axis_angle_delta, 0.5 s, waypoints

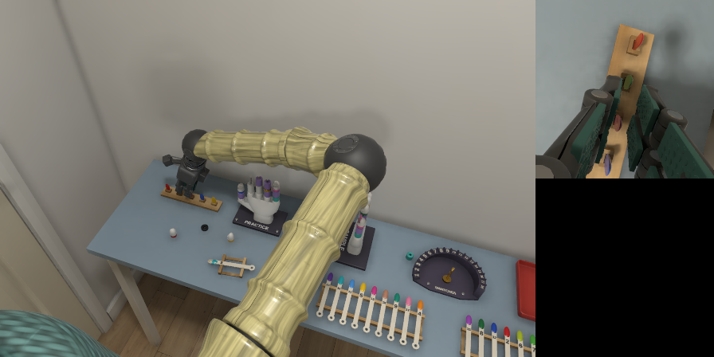R 803 -23 836, 16 31 -94, 96 -29 7, 18. Base. Camera -42 -338 1824, 67 5 -74, 8 -100 0

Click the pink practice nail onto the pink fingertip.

position: 0.0 0.0 0.0; rotation: -0.75 -0.66 0.02 0.1; gripper: 0.0
